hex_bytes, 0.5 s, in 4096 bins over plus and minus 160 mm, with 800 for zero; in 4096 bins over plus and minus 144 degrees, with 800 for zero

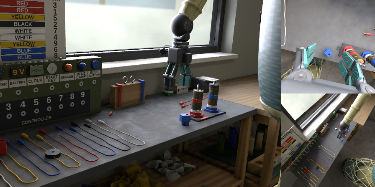R 157 265 1215, 0 100 0, 73 0 68, 80. Base. Camera 423, 1 24 97, 100 -5 0

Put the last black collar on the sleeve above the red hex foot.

82325790B800800800494800800800
